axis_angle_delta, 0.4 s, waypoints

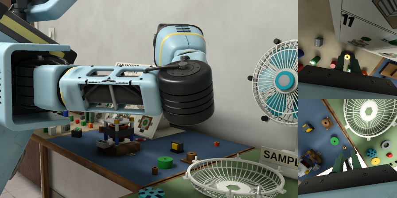R 399 -332 171, 0 0 -100, -34 -94 0, 22. L 561 331 13, 0 1 -100, 13 -99 -1, 18. Base. Camera -249 -971 371, 66 73 -17, 75 -66 1

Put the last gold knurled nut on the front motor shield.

right position: 0.0 0.1 -0.1
left position: 0.0 0.0 0.8; gripper: 0.0
base: 0.0 0.0 0.0
